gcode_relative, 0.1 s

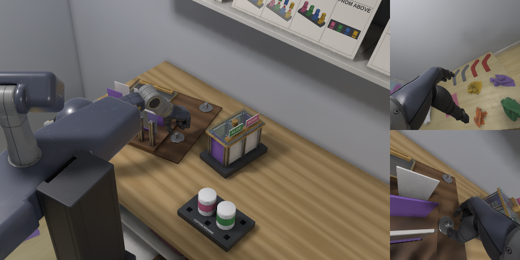R 116 -703 53, 0 0 -100, -41 -91 0, 20, tips 15 22 124, 15 71 125, 6 44 75, -10 40 66, -21 39 60. L 544 -43 337, 0 0 -100, -100 0 0, 96, tips 15 12 123, 21 -106 124, 4 -106 125, -13 -107 122, -28 -104 102. Base. Camera -668 465 1292, 39 -64 -66, -85 -53 1

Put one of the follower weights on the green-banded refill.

T1 G91 G1 X0.5 Y-0.3 Z-4.0 A0.0 B0.0 C0.0 S16.6
T1 M100 (thumb) 0.0 3.9 -0.1
T1 M100 (index) 0.1 -4.2 0.0
